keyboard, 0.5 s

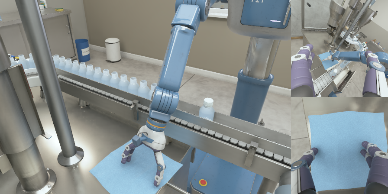R -24 536 447, -31 91 -28, -75 -5 66, 111, tips 0 -65 145, 12 64 147, -12 64 147. L 280 64 444, -96 29 -4, -16 -41 90, 126, tips 0 75 145, 12 -74 147, -12 -74 147. Camera 849, -1 52 86, 100 2 0

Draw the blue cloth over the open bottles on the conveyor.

R> f9 w1
